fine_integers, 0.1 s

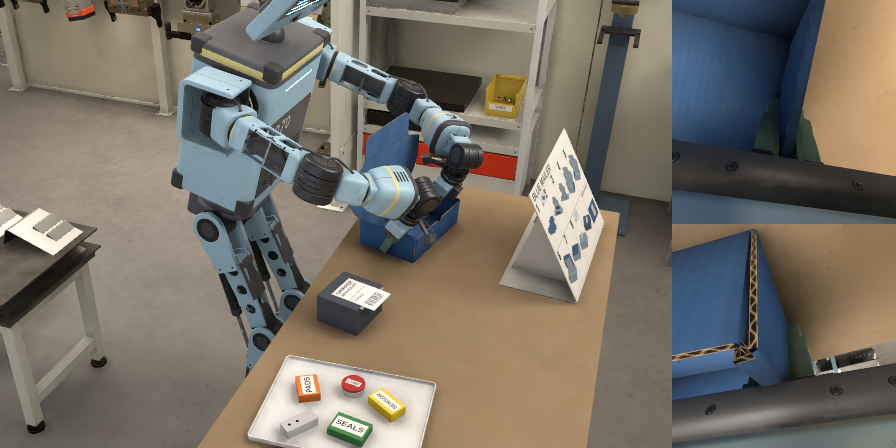R 431 -127 23, -46 10 -88, -21 -98 0, 9. L 479 114 30, -45 10 -89, 21 98 0, 9. Base. Camera 961 -1820 1148, -32 80 -51, 93 37 0
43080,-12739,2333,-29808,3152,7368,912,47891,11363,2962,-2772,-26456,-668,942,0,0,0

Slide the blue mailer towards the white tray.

42990,-12922,2085,-29767,3212,7577,0,47889,11365,2718,-2768,-26463,-656,677,3,-1,-2
